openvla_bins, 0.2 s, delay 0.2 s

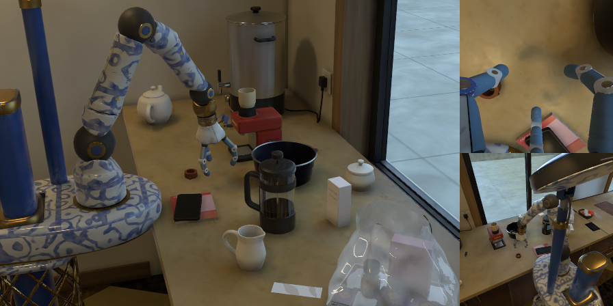R -43 34 1974, 16 86 48, 46 36 -81, 87, tips 0 -52 146, 45 26 146, -45 26 146. Base. Camera 877, -4 -92 -40

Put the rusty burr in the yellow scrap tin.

122 123 128 128 126 127 140 128 133 128 123 125 128 133 125 128 128 128 128
